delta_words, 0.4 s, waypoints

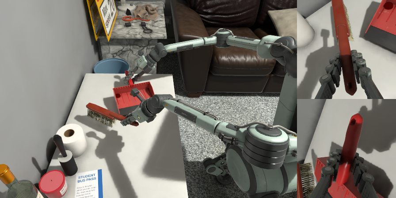R -105 705 940, -70 70 -14, 65 70 28, 22. L -90 676 625, -57 75 33, 50 0 87, 21. Camera 782, 0 66 75, 100 0 0

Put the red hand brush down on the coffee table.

R right 2 down 2 near 4 ccw 16 close 22 L right 1 down 6 near 5 tipaway 0 close 20
